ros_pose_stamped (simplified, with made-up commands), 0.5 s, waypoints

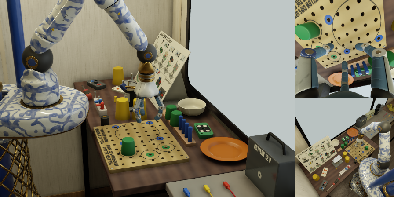R 460 3 112, -1 -1 -100, 62 79 -1, 63, tips 0 -40 147, 34 20 147, -35 20 147. Base. Camera 520 -1471 799, -3 92 -38, 100 4 0
pose: {position: {x: 0.4600, y: 0.0029, z: 0.1118}, orientation: {x: -0.326, y: -0.945, z: 0.005, w: 0.002}}
gripper: {position: 0.0631}
thumb: {thumb_x: 0.0000, thumb_y: -0.0397, thumb_z: 0.1466}
index: {index_x: 0.0339, index_y: 0.0196, index_z: 0.1466}
middle: {middle_x: -0.0345, middle_y: 0.0199, middle_z: 0.1468}
base: {forward: 0.0000, left: 0.0000, turn_left: 0.000}

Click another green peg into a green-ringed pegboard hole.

pose: {position: {x: 0.5520, y: 0.1768, z: 0.1001}, orientation: {x: -0.305, y: -0.952, z: 0.000, w: 0.002}}
gripper: {position: 0.0635}
thumb: {thumb_x: 0.0000, thumb_y: -0.0391, thumb_z: 0.1468}
index: {index_x: 0.0342, index_y: 0.0197, index_z: 0.1467}
middle: {middle_x: -0.0344, middle_y: 0.0194, middle_z: 0.1469}
base: {forward: 0.0001, left: -0.0001, turn_left: 0.000}
